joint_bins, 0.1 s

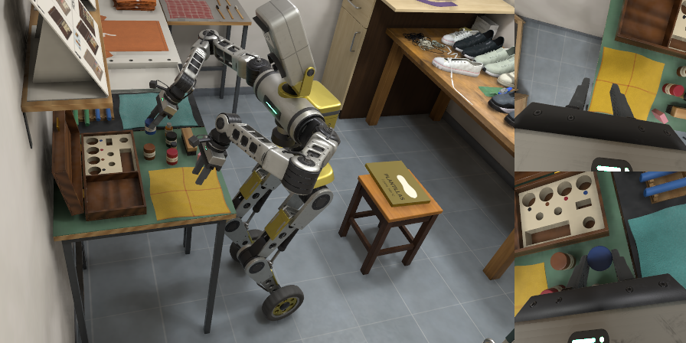R joints 83 79 -93 131 -131 69 71, 433 -314 891, 57 -10 -82, -17 -99 0, 41. L joints 113 43 -100 123 -94 78 71, 419 121 985, 37 -6 -93, -17 -99 0, 38. Torso joints 355. Base. Camera 875 1111 1965, -43 -63 -65, -88 45 14

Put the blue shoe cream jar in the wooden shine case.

132 121 133 116 137 130 120 82 128 128 128 128 128 128 128 89 128 128 128 128
